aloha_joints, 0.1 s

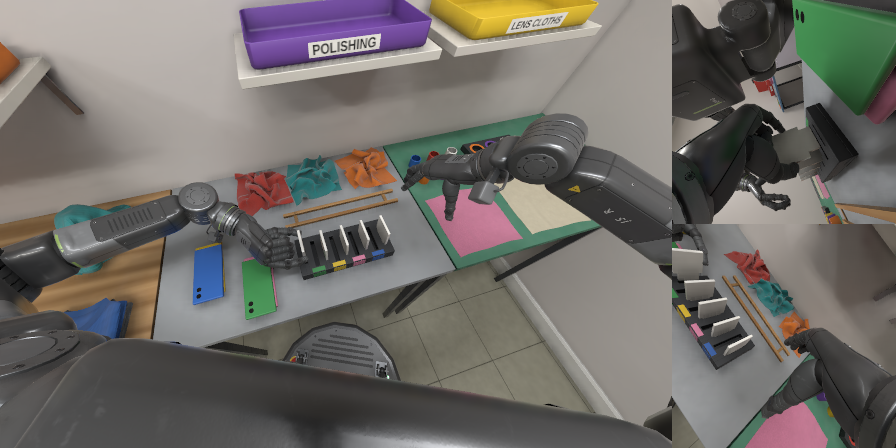R joints 69 55 -62 120 -106 67 -168, 435 -146 154, 0 0 -100, 65 76 0, 96, tips 15 -12 123, 21 106 124, 4 106 125, -13 107 122, -28 104 102. L joints 37 69 -57 116 137 -59 -166, 314 132 89, 38 -82 -42, 91 42 1, 34, tips 14 -13 124, 15 -80 125, 6 -45 63, -10 -43 56, -22 -41 51. Torso joints 260. Base. Head 8 54. Camera 96 11 555, 53 8 -85, 14 -99 -1
[0.650, 1.202, -1.003, 2.030, 2.394, -1.024, -2.889, 0.36, 0.014, -0.013, 0.124, 0.015, -0.080, 0.125, 0.006, -0.045, 0.063, -0.010, -0.043, 0.056, -0.022, -0.041, 0.051, 1.205, 0.963, -1.074, 2.101, -1.849, 1.174, -2.937, 1.00, 0.015, -0.012, 0.123, 0.021, 0.106, 0.124, 0.004, 0.106, 0.125, -0.013, 0.107, 0.122, -0.028, 0.104, 0.102, 0.260, 0.000, 0.000, 0.000, 0.139, 0.943]

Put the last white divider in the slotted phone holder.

[0.632, 1.198, -0.991, 2.025, 2.386, -1.026, -2.893, 0.20, 0.015, -0.036, 0.120, 0.017, -0.057, 0.121, 0.006, -0.045, 0.063, -0.010, -0.042, 0.056, -0.021, -0.041, 0.052, 1.205, 0.963, -1.074, 2.101, -1.849, 1.174, -2.937, 1.00, 0.015, -0.012, 0.123, 0.021, 0.106, 0.124, 0.004, 0.106, 0.125, -0.013, 0.107, 0.122, -0.028, 0.104, 0.102, 0.260, 0.000, 0.000, 0.000, 0.139, 0.942]
